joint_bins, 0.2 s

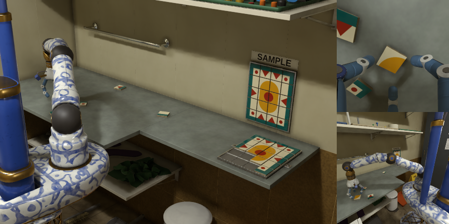R joints -59 58 18 46 -16 79 5, 320 566 55, 0 -1 -100, 39 92 -1, 68, tips 0 -42 147, 36 21 147, -36 21 147. Torso joints 513. Base. Camera -658 -1319 838, 63 67 -39, 74 -68 1

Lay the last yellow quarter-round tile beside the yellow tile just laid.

131 125 128 145 128 114 130 122 128 128 128 128 128 128 128 128 128 128 128 128 128
